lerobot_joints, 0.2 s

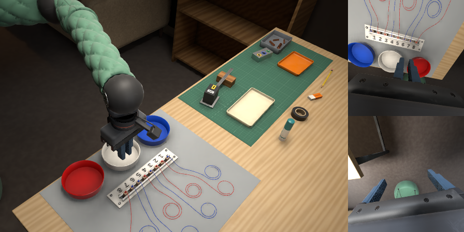R joints 99 39 -87 93 97 -98 54, 832 -180 151, 0 0 -100, 0 -100 0, 110. L joints 105 36 -102 64 102 -93 22, 982 340 147, -1 -1 -100, -7 -100 1, 12. Torso joints 466. Camera 1343 -25 819, -36 60 -71, 80 60 9
{"right_j1.pos": 99.1, "right_j2.pos": 39.4, "right_j3.pos": -87.1, "right_j4.pos": 92.7, "right_j5.pos": 97.3, "right_j6.pos": -98.2, "right_j7.pos": 54.0, "right_grip.pos": 100, "left_j1.pos": 105.1, "left_j2.pos": 36.0, "left_j3.pos": -101.7, "left_j4.pos": 63.5, "left_j5.pos": 102.4, "left_j6.pos": -92.9, "left_j7.pos": 22.4, "left_grip.pos": 11, "t1.pos": 466.3}

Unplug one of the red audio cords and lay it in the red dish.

{"right_j1.pos": 99.1, "right_j2.pos": 39.4, "right_j3.pos": -87.0, "right_j4.pos": 92.7, "right_j5.pos": 97.3, "right_j6.pos": -98.2, "right_j7.pos": 54.0, "right_grip.pos": 100, "left_j1.pos": 104.5, "left_j2.pos": 34.3, "left_j3.pos": -101.4, "left_j4.pos": 61.0, "left_j5.pos": 101.7, "left_j6.pos": -92.7, "left_j7.pos": 21.2, "left_grip.pos": 11, "t1.pos": 466.4}
